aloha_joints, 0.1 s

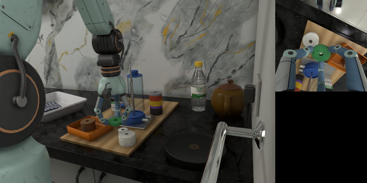R joints 10 18 123 2 32 -76, 378 -66 88, -1 0 -100, 43 90 0, 47, tips 0 -32 146, 27 16 146, -28 16 146. Torso joints 286. Base. Camera -265 -252 369, 95 16 -28, 14 -99 -7
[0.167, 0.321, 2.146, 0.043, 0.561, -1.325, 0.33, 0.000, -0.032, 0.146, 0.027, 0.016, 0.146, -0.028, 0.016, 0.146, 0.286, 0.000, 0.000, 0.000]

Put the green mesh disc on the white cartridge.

[0.242, 0.323, 2.184, 0.060, 0.523, -1.429, 0.23, 0.000, -0.023, 0.143, 0.016, 0.010, 0.142, -0.016, 0.009, 0.142, 0.286, 0.000, 0.000, 0.000]
